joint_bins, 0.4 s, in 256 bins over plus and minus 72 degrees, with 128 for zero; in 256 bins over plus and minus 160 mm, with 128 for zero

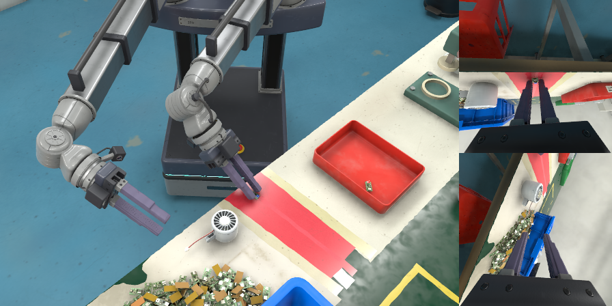R joints 9 158 167 70 -73 -8, 870 -83 100, 43 84 -33, -7 40 91, 34. L joints -21 107 125 -46 -82 81, 733 90 15, 39 61 -69, -84 54 1, 13. Torso joints 440. Camera 1265 63 803, -63 -3 -78, -5 100 0

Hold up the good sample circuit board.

128 128 128 128 128 128 108 125 126 126 117 127 132 32 128
